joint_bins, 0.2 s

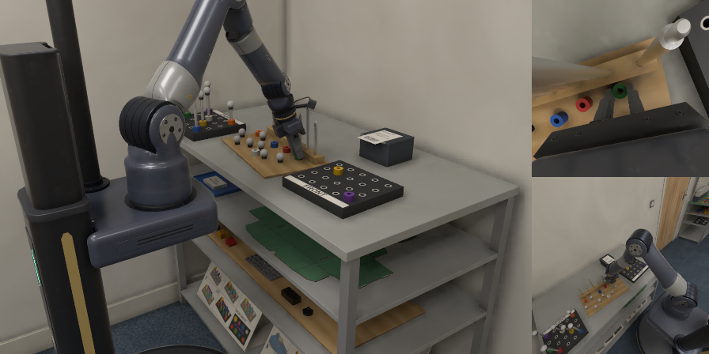R joints -20 48 90 -20 28 46, 552 142 28, 30 -6 -95, -17 -99 1, 25. Torso joints 527. Base. Camera -286 -1011 556, 49 78 -39, 84 -54 -2

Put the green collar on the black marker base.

130 115 132 134 136 119 34 128 128 128 128
